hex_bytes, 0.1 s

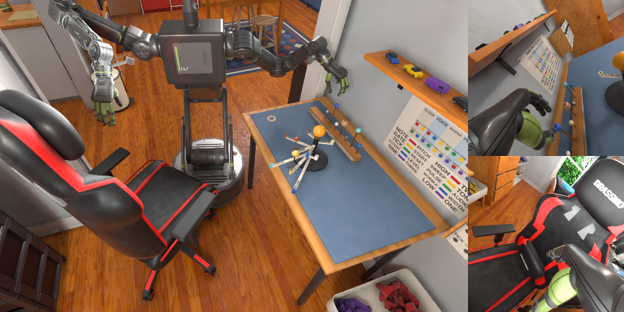R -461 615 785, 0 100 0, 4 0 -100, 96, tips 15 -12 123, 21 106 124, 4 106 125, -13 107 122, -28 104 102. L 468 673 1014, 16 98 -14, -74 22 64, 31, tips 15 -24 124, 24 -70 126, 6 -70 125, -10 -40 66, -21 -39 60. Base. Camera 1604, 0 74 67, 100 1 0

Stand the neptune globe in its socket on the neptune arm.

8008008008008008000008008008008008008008008008008008008008008008007C78038997FA7FA7CBAC0800800800800800800800800800800800800800800800800800800
